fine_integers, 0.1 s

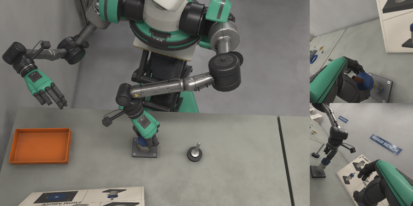R 528 -230 242, 28 50 -82, 39 72 57, 34, tips 15 23 124, 23 71 125, 7 72 125, -10 40 66, -22 39 60. L 515 73 107, 0 -2 -100, -42 -91 2, 41, tips 15 -18 124, 24 -74 125, 7 -74 125, -10 -42 56, -22 -42 51. Base. Camera 881 222 1163, -44 -13 -89, -31 95 1
52769,-23017,24186,7016,27635,8692,3385,1512,2264,12416,2334,7142,12522,657,7157,12501,-997,4005,6612,-2152,3922,5960,51529,7281,10745,30522,-6658,92,4077,1529,-1812,12434,2350,-7406,12524,682,-7374,12495,-970,-4240,5586,-2194,-4189,5060,0,0,0

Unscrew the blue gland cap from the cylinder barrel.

52842,-23057,24144,7018,27635,8709,3372,1515,2301,12428,2341,7080,12526,654,7074,12516,-1013,4050,6578,-2121,3922,5945,51613,7149,10711,31277,525,-121,2586,2171,-6316,10620,2080,-4936,11810,588,-5134,11674,-982,-4215,5596,-2145,-4143,5107,27,-13,-4
